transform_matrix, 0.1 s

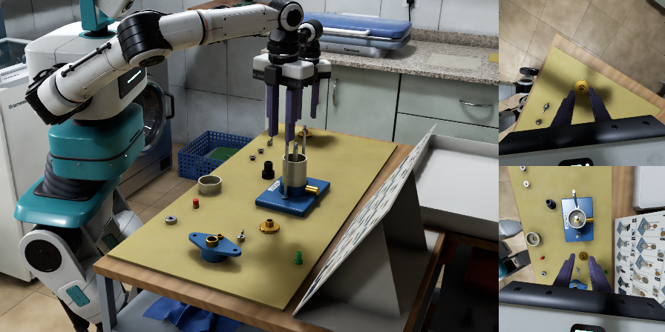R 534 -159 223, 1 0 -100, 85 -52 0, 34. L 566 361 81, 0 0 -100, 94 34 0, 35. Base. Camera 635 -1383 713, -13 90 -42, 99 14 1
right matrix: 0.524 0.852 0.006 0.534 0.852 -0.524 0.002 -0.159 0.005 0.004 -1.000 0.223; gripper: 0.034
left matrix: -0.345 0.939 -0.001 0.566 0.939 0.345 -0.001 0.361 -0.001 -0.002 -1.000 0.081; gripper: 0.035
base: 0.000 0.000 0.000

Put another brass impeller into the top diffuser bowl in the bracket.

right matrix: 0.596 0.803 -0.004 0.529 0.803 -0.596 0.000 -0.182 -0.002 -0.003 -1.000 0.183
left matrix: -0.345 0.939 -0.001 0.566 0.939 0.345 -0.001 0.362 0.000 -0.001 -1.000 0.080
